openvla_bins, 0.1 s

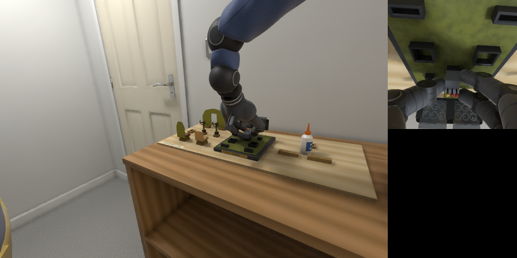R 194 10 642, 44 53 72, -79 -14 59, 16, tips 0 -20 177, 15 18 178, -15 19 178. Base. Camera 277, -7 -95 -30

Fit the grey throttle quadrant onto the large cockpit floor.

128 129 128 128 128 128 35 128 127 128 128 130 128 128 129 128 128 128 128
